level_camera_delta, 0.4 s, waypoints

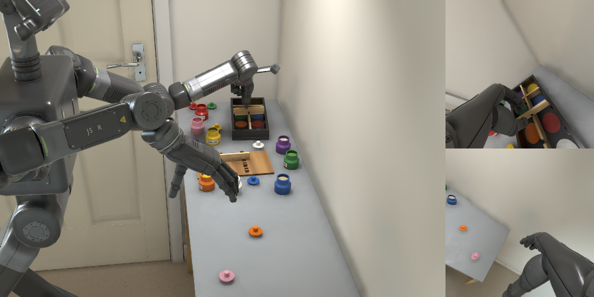R -46 691 939, 0 100 0, 100 0 7, 96, tips 15 -12 123, 21 106 124, 4 106 125, -13 107 122, -28 104 102. L 76 945 1802, 1 100 2, 3 2 -100, 13, tips 15 -33 125, 24 -61 126, 7 -61 125, -10 -41 65, -21 -39 60. Base. Camera 1030, 0 53 85, 100 1 0

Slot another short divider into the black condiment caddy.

R501500500 L516512492488502500501t500500500i500500500m500500500r500501501l500500500 B500500500
